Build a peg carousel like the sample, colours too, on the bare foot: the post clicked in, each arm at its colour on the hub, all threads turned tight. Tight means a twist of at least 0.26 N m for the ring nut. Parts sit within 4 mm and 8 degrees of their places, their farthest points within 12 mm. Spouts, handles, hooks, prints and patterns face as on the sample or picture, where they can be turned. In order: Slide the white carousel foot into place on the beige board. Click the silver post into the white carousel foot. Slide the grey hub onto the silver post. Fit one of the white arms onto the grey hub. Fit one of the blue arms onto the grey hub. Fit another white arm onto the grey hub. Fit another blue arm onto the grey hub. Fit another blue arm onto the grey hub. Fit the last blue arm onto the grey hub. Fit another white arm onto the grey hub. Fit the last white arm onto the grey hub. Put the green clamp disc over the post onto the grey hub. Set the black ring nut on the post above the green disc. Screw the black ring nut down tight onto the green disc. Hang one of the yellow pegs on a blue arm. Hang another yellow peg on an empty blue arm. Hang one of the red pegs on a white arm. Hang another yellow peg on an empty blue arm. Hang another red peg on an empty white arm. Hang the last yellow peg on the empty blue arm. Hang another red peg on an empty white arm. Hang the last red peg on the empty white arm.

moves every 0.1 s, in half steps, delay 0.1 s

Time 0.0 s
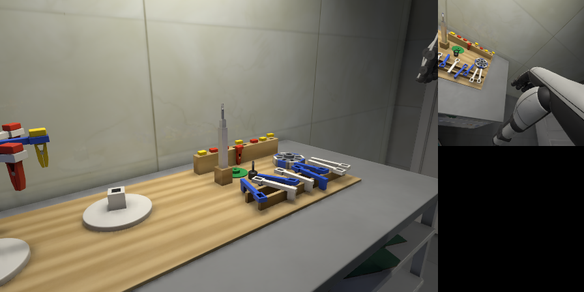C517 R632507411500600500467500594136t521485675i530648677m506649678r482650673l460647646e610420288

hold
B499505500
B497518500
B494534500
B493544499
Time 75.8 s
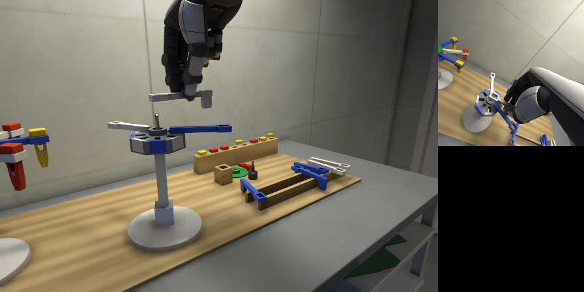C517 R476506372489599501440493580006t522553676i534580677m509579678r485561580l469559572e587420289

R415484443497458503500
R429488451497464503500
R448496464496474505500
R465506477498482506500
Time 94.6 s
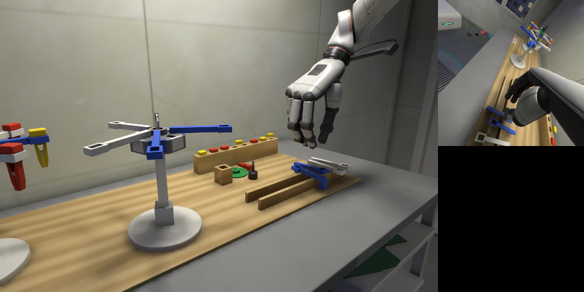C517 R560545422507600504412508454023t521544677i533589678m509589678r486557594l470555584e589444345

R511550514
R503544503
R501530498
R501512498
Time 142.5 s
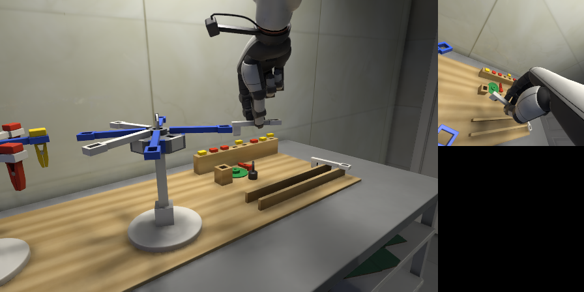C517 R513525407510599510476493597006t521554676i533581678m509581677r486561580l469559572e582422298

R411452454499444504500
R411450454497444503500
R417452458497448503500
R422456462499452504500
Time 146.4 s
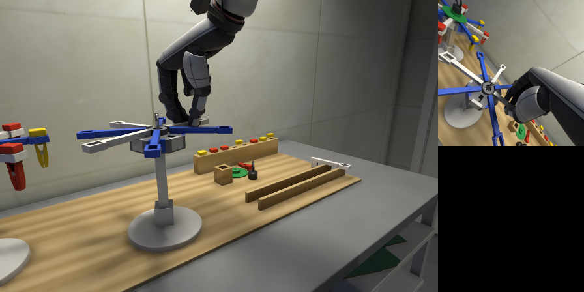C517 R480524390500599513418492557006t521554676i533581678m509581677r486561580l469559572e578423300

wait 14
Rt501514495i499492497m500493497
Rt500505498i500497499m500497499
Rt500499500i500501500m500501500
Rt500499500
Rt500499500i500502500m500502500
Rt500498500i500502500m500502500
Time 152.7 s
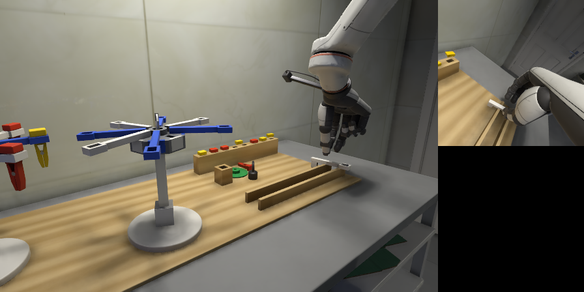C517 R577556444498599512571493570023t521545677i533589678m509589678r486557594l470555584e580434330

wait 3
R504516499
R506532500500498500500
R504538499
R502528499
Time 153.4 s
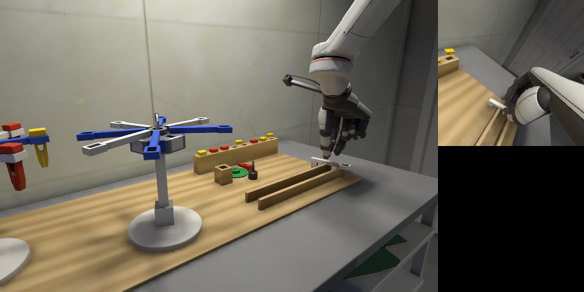C517 R577561444498599512571493570023t521545677i533589678m509589678r486557594l470555584e580435333

R503526497
R502522499
R501512498
hold
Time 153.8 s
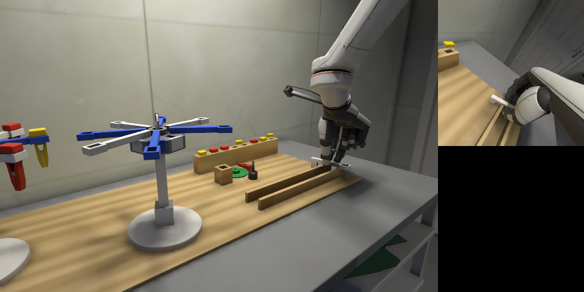C517 R578566444498599512571493570023t521545677i533588678m509589678r486557594l470555584e579437335

R499502498499498502500
R501502498t500504500i500497500m500497500
Rt500506500i500495500m500495500
R499502498500500500500t500506500i500495500m500495500
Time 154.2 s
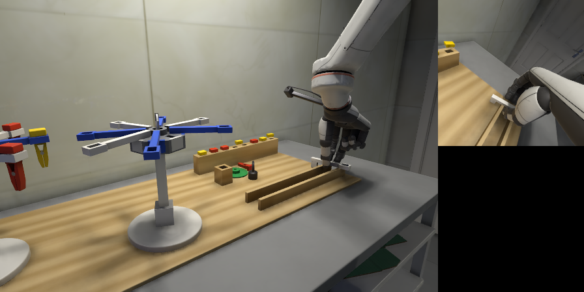C517 R578566444498599513570493571020t521547677i533588678m509587678r486557594l470555584e580437335

Rt500505500i500494500m500494500
Rt500504500i500493500m500495500
Rt500504499i500496499m500498499
Rt501512496i499492497m500495497r500501497l500501498
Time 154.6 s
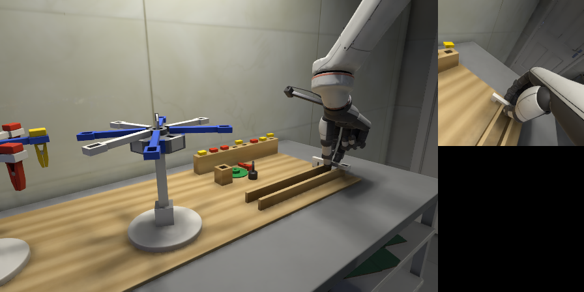C517 R578566444498599513571492570009t522552677i534585680m509581679r486557594l470555584e580437335

Rt501517494i498490496m500493496r500500496l501500496
Rt501514495r500500496l501501496
Rt501515494i498489496m499492496r500500496l501501496
Rr500500496l501501496
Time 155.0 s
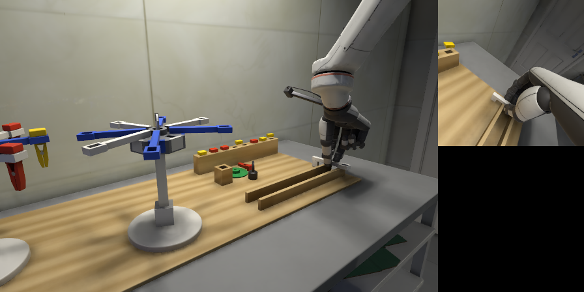C517 R578566445498599513571492570006t522555676i534584679m509581678r486557589l470556580e580437335

Rt501517494m499491496r500501496l500501497
Rt501518494i498489496r500501496l500500497
R499498496r499501496l500501497
R499480496r499501496l500501497
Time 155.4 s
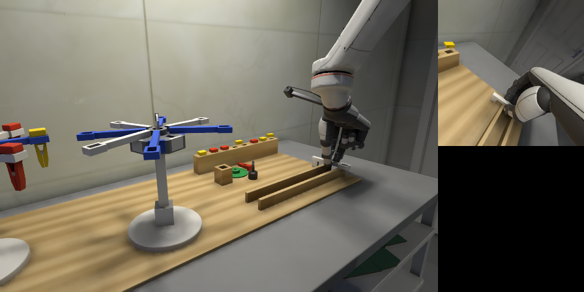C517 R578566445498599513570492571006t522555676i534583678m509580677r486558584l470557576e580437335

R499454496l500501497
R495428494r500502498l500501498
R487418488
R469418472
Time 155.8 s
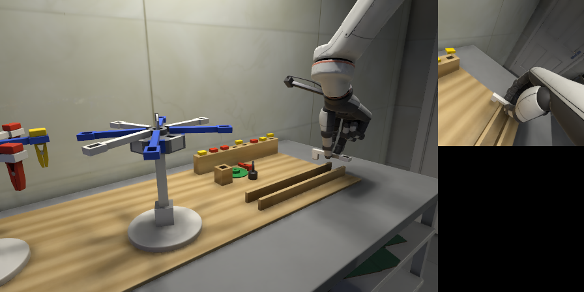C517 R577555444498599513570492571006t521554676i533582678m509581677r486559581l469559573e581432327

R451424456r499502499
R432436440
R419444430498498499500
R414448424
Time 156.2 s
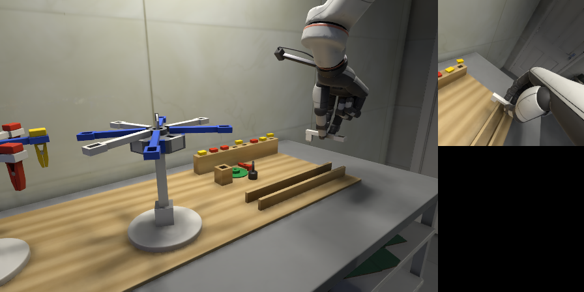C517 R565540433498599513570492571006t521554676i533582678m509581677r485561580l469559572e580426314

R412448423
R414450424498498501500
R414452424t503519494
R412450423
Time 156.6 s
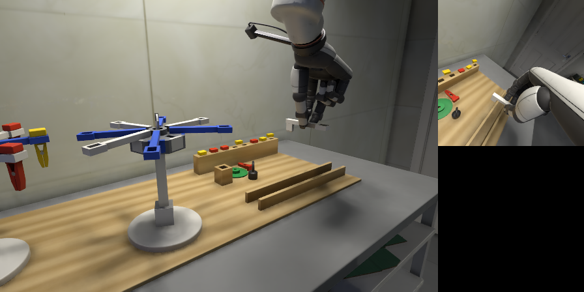C517 R546529417498599514570492571006t521554676i533582678m509581677r485561580l469559572e580423303

R410448423498498501500
R412450423
R410454423498496501500
R409460422496494501500t502518494i499491497
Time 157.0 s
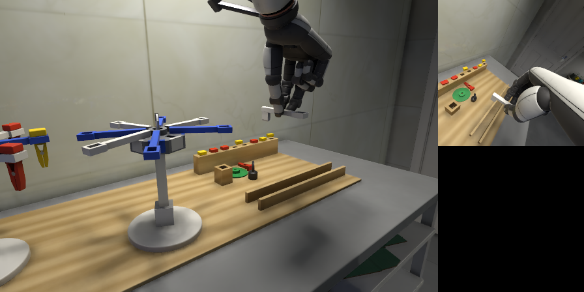C517 R527518400498599514569491572006t521555676i533582678m509581677r485561580l469559572e579422297

R411466421496494501500
R409472420498492501500
R407478420498490501500
R407484420498488501500t502517494i498492497
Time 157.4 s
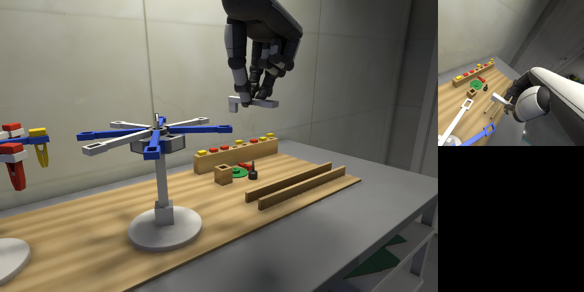C517 R507511383497599513565492575006t521554676i534582678m509581677r485561580l469559572e575423295

R409486420498488501500
R419490428498490501500
R436494443498492501500
R458504464498494501500
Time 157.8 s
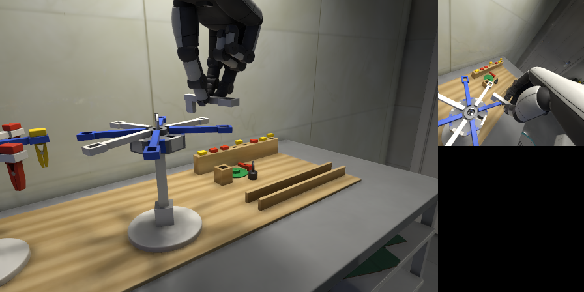C517 R488509367497599513560492580006t521554676i534583678m509581677r485561580l469559572e568424294

R480516482498496501500
R493524494
R501522498
R502514501
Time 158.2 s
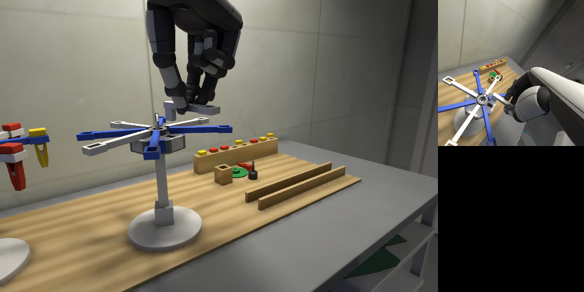C517 R484512363497599512558492581006t521554676i534583678m509581677r485561580l469559572e565425294

hold
hold
hold
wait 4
R503504497499496502500
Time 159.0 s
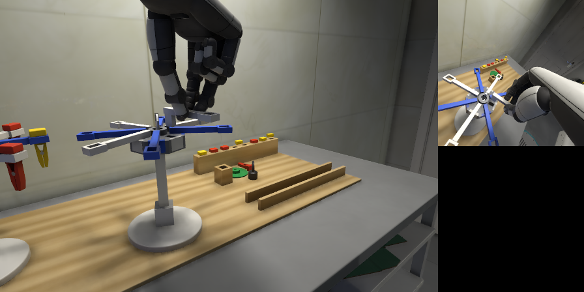C517 R484514363496599511558493581006t521554676i534583678m509581677r485561580l469559572e565425294

R504512495498492501500
R504516495498492501500t503518494
R503514497499494502500
R503514497499496502500
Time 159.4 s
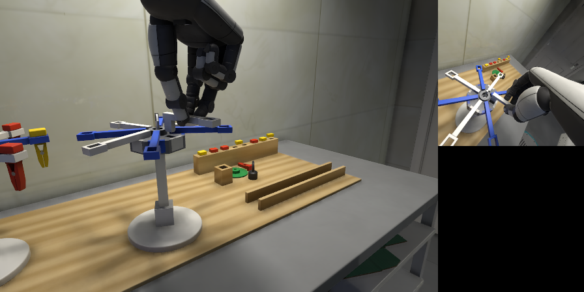C517 R484517362495599510554494584006t522554676i534583678m509581677r485561580l469559572e567425293

R504514499
R502510501
hold
R502498499
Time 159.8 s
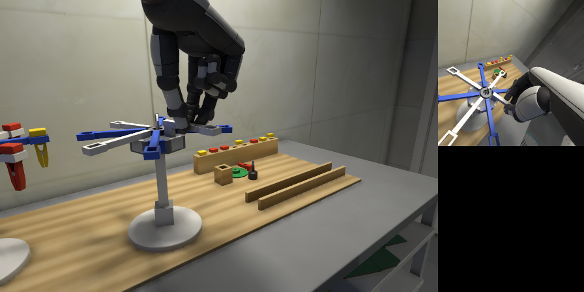C517 R484519362494599510553495585006t522555676i534583678m509581677r485561580l469559572e567425294

hold
hold
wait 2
R504500501
hold
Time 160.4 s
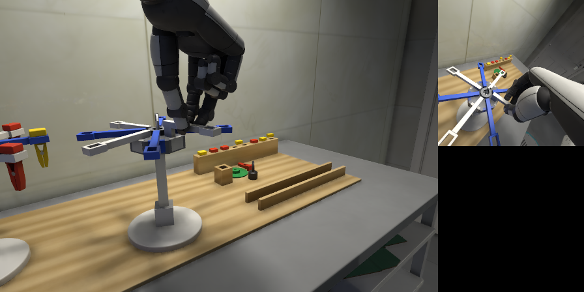C517 R484519362494599510553495585006t522555676i534583678m509581677r485561580l469559572e567425294

hold
hold
hold
R502506499
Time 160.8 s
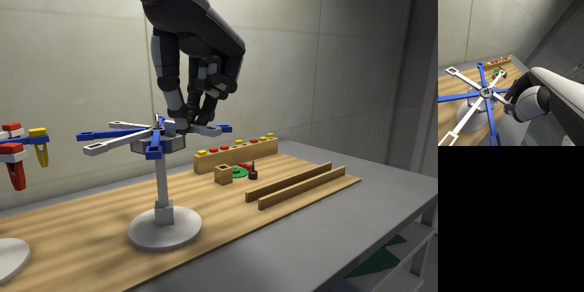C517 R484519362494599510553495585006t522555676i534583678m509581677r485561580l469559572e567425294

R502516499
R502520499
R502518501
hold
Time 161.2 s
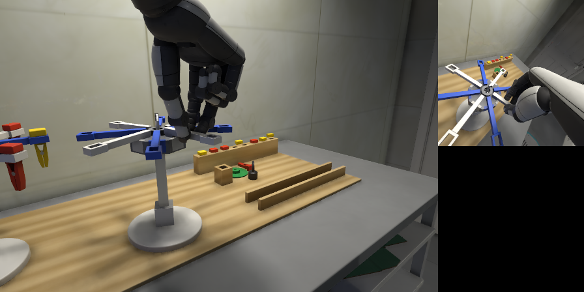C517 R484523362494599510553495585006t522555676i534583678m509581677r485561580l469559572e566425294

hold
R502498499
hold
Rt502514495i499494498m500493497
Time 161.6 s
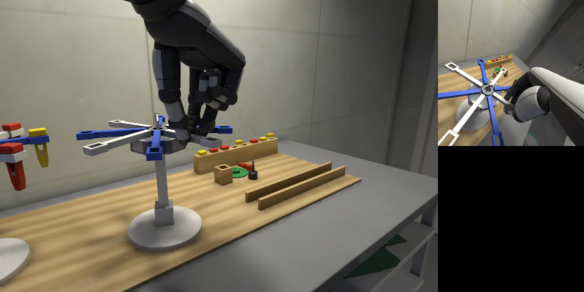C517 R484524362494599510553495585006t522555676i534583678m509581677r485561580l469559572e566425294

Rt501505499i500498500m500498499
Rt500499500i500501500m500501500
Rt500499500i500501500
Rt500498500i500502500m500502500
Rt500498500i500502500m500502500
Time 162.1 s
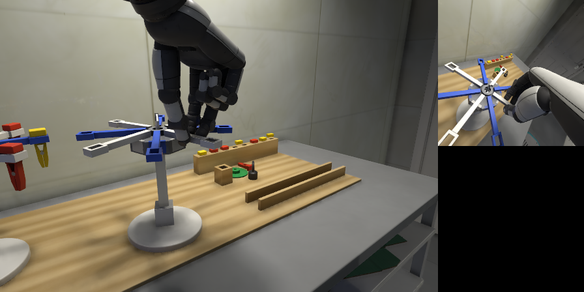C517 R484524362494599510553495585010t522552677i534585678m509583678r485561580l469559572e566425294

Rt500493500i500505500m500506500r500499502l500499502
Rt500492500i500506500m500506500r500498506
Rt500493500i500503500m500505500r500498504l501497507
Rr500498509l501499504
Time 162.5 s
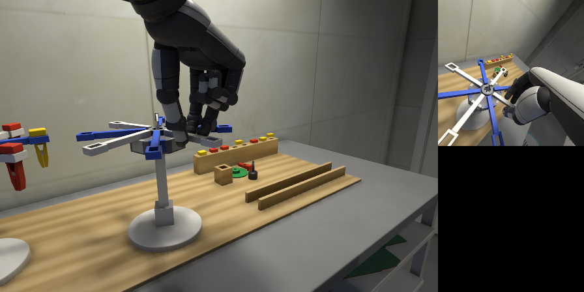C517 R484524362494599510553495585023t522545677i534590678m509589678r486559584l469558575e566425294

R502496501l502497505
R502478501r500499507l501498504
R502460501r500500503l501498504
R502450499r500500502
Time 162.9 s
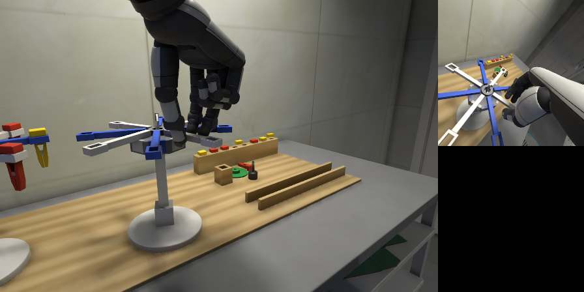C517 R484521362494599510553495585026t521543676i534590678m509590678r486557592l470554582e567424294

R502458499l500501502
R502476501r500500501
R502490501
hold
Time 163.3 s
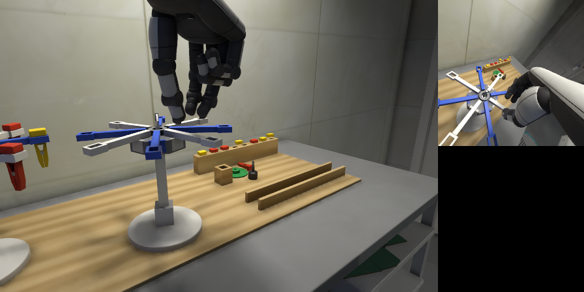C517 R484514362494599510553495585026t521543676i534590678m509590678r486557594l469555584e569424293

Rl501500501
Ri500501500
Rt499494501i499509502m499496497
Rt499476503i497528504m498479480
Rt500458502i496544502m499474456
Rt501454498i493544496m501480442
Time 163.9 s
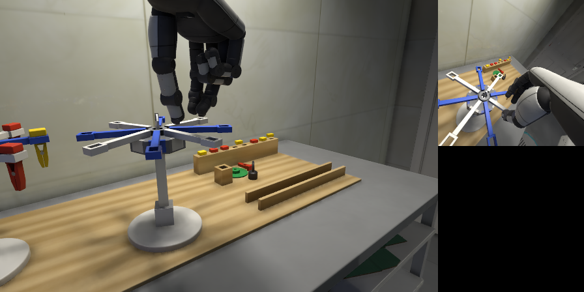C517 R484514362494599510553495585044t520527679i532611682m507574664r486557594l470555585e568424293

Rt501466496i492529494m502494453
Rt500482496i492513495m501500477
Rt500493498i495504498m500500491
Rm500500497
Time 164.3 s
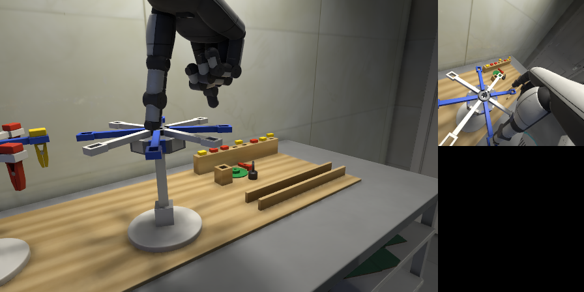C517 R484514362494599510553495585099t521485675i522647676m509562608r486557594l470555585e568424293

hold
Rt500506501i500491502
R503484503500502500500t500512501i500485502
R506468508500504500500t500516501i500483501
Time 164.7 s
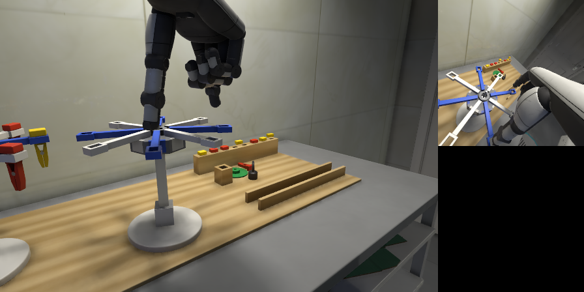C517 R484514362494599510553495585093t521488676i521643677m509562605r486557594l470555585e569424293

R516466524501508498500t500513500i500487500
R527478544501516496500t500513500i500488500
R538486568499526496500t500514500i500486500
R547486587498532493500t500514500i500487499
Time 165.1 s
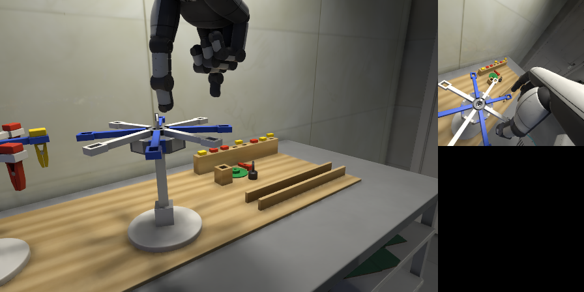C517 R488508369497599510560494579064t521507676i521623678m509562605r486557594l470555585e567425296

R555486602498536491500t500511500i500487491
R557490609500540492500t500509495i501487482
R554506612500538492500t500509487i502489481
R547526613500534494500t501509483i501497491
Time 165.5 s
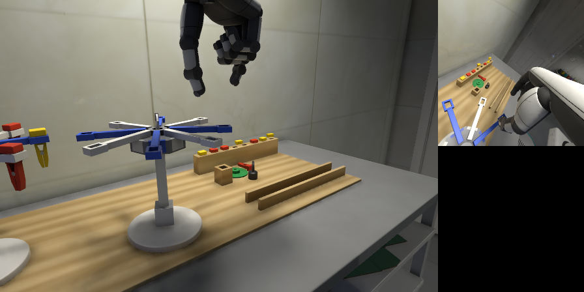C517 R499505391504600509580491560039t522523674i522603663m509562605r486557594l470555585e558431309

R538548610500528494500t500503491i501497496
R529564603499522496500t501505490
R519578596501516496500t501505494
R513586589502512499500i500499500
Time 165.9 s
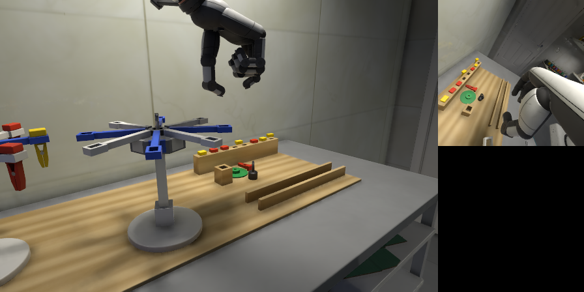C517 R507517414510599505590489543028t523531657i524599656m509562605r486557594l470555585e548445326

R507594581502508499500t501503499
R503596578502504499500t499499502i500498500
R500598575502504501500t500504500i501493498m500500497r500500497l500501497
R500600575502504501500t500501499i500499500m500499500r500500499l500501500
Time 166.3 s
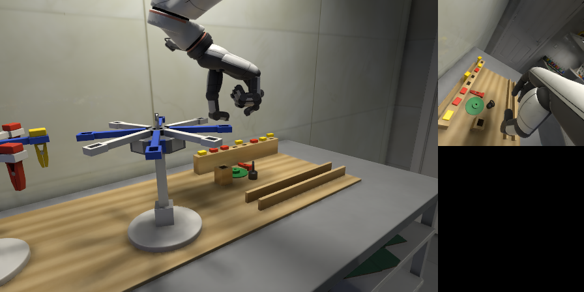C517 R508537433512599503592488537025t523534656i524597656m509562605r486557594l470555585e541464341

R500594569504502501500i500502501m500500501r500500501l500500501
R499586558504502501500
R499576537r500500501
R499568516
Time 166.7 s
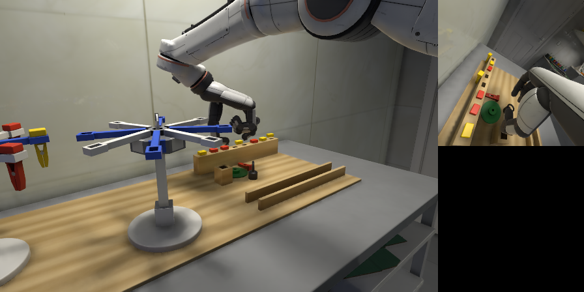C517 R508557446513599503593487534023t523535654i524598657m509562605r486557594l470555585e538487350

R497546503
R498530499
R498514499
hold
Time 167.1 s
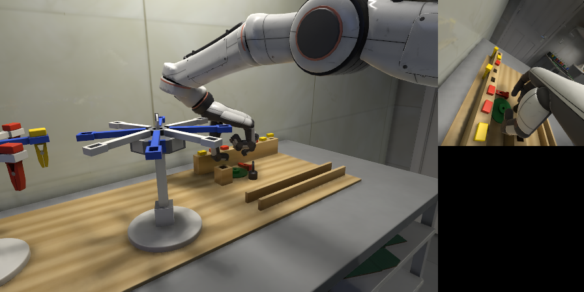C517 R508567448512599504593487534024t523535654i524598657m509562606r486557594l470555585e537490351

hold
hold
hold
hold
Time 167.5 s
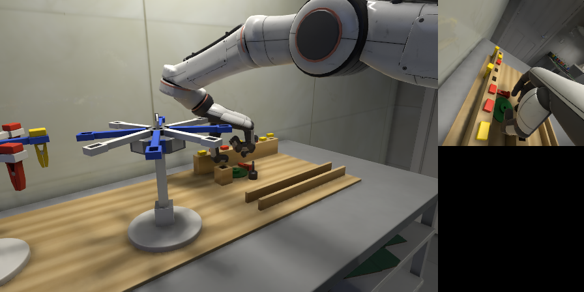C517 R508567448512599504593487535024t523535654i524598657m509562606r486557594l470555585e537490351

R503498497
hold
hold
hold
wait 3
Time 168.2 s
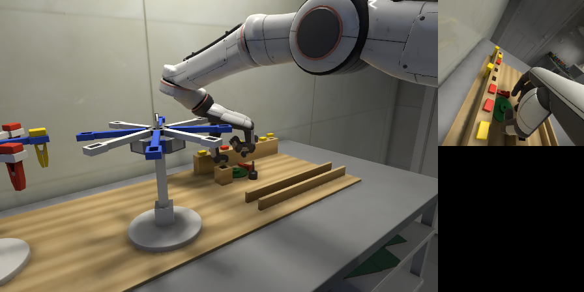C517 R508567448512599504593487535024t523535654i524598657m509562606r486557594l470555585e537490351

R503514497
R503530497
R503538497
R502530499501500502500
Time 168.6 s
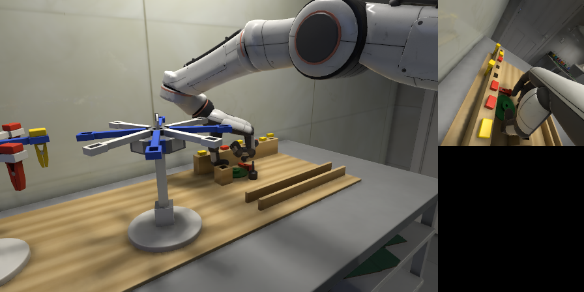C517 R508572447512599504593487535024t523535654i524598657m509562606r486557594l470555585e537492351

R503524497
R502520499
hold
Rt501504500i500497499
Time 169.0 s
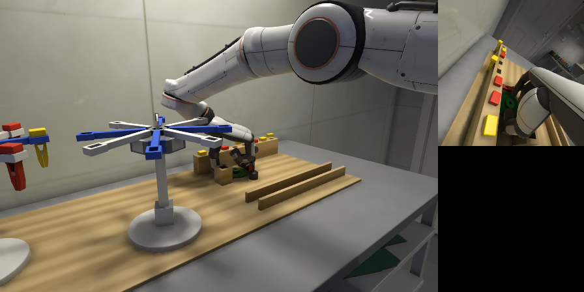C517 R508577447512599504593487535023t523535654i524598657m509562606r486557594l470555585e537494351

R502504499t501505501i500495500
Ri500495500
R504502499i501495500
Rt501501501i501495500
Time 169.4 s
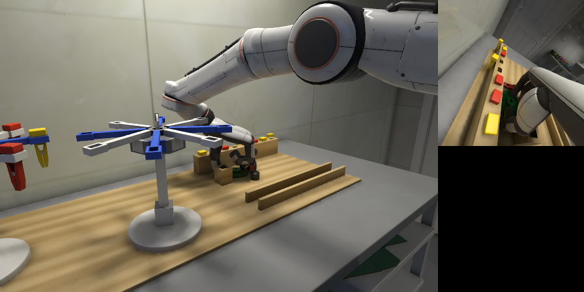C517 R508577447511599505593488535015t524541654i524593657m509562605r486557594l470555585e537493351

Ri500500499
Rt500502501
Rt500502500i500502500
Rt500503500
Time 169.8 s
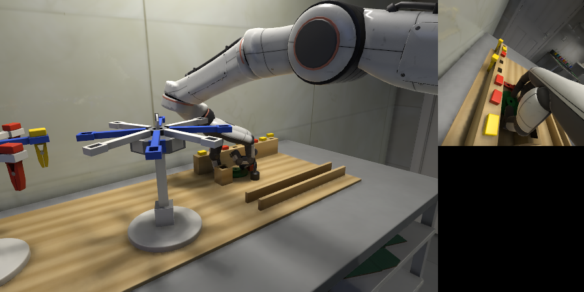C517 R508577447511599505593488535013t525543654i524593656m509562606r486557594l470555585e537493351

Rt500503500
hold
Rt500502501
Rt500498500i500498499m500500499r500500499l501500499
Rt500500499i500496498m500500496r500500496l501501497
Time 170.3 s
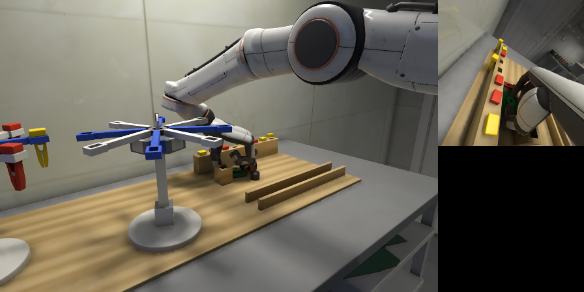C517 R508577447511599505593488535010t525547654i525593657m509562606r486557594l470555585e537493351

Rt500502499i500494498m500499495l501500496
Rt500502499i500496499m500500495r500500496l501500496
Rt500502500i500498500m500500495r500500496l500500496
Rm500500496r500500496
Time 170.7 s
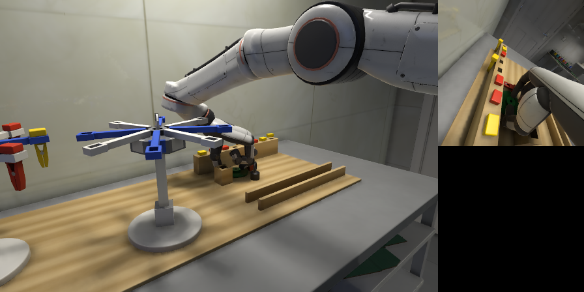C517 R508577447511599505593488535009t524546653i525591655m509562600r486557589l470556580e537493351

Rm500501496r500501497l500501497
R503496497r500502498
R503478497
R501456498i500497499r499501499
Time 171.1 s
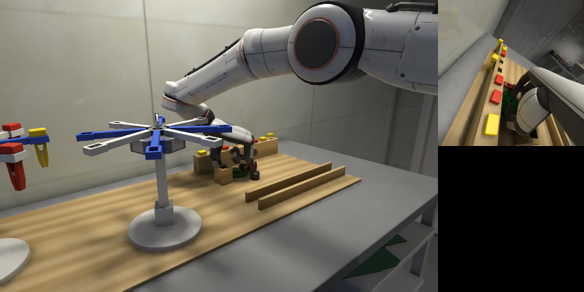C517 R508577447511599505593488535010t524546654i525591656m509563595r486558585l470557577e537492351

R497430495
R496416486t500502499i500497499r500501499l500501499
R489406474500498500500t500503499m500500498r500501498l500501498
R484400464t500502501i500498501m500499511r500498509l501498508
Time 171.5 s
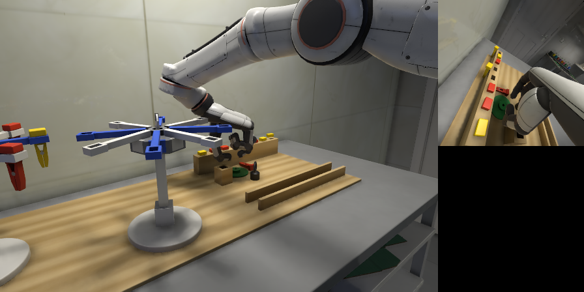C517 R507561445511599505593488535006t525548653i525587655m509563595r486559585l469558576e538481348

R478398454498498499500t500502502i500498502r500498510
R475398444498498499500i500497502
R470398439499496498500t500503501i501496501l500500502
R480430454t500503500i501495500
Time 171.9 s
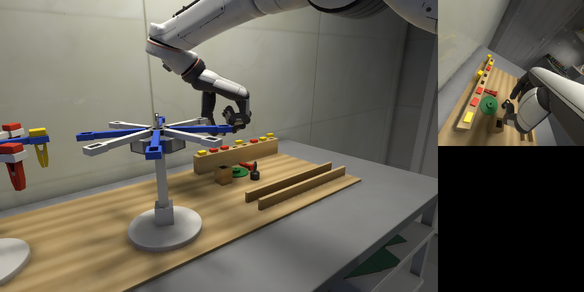C517 R501540435511599505592488537001t525551655i525585657m509562605r486557594l470555585e538467340

R493472481t500504500i501494500
R502500499498500499500t500503500i500494500
Rt500503500i500495500
Rt499504500i500495500
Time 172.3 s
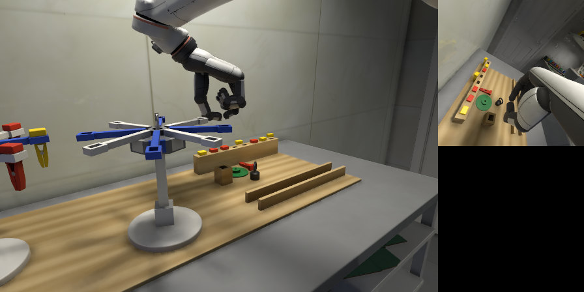C517 R499533431511599505592488538000t525555655i526578657m509562606r486557594l470555585e537466339

Rt500504500
R502492499t500494499i499507499
R504480501t500487500i498513499
R508482509498496501500t500483500i498517499
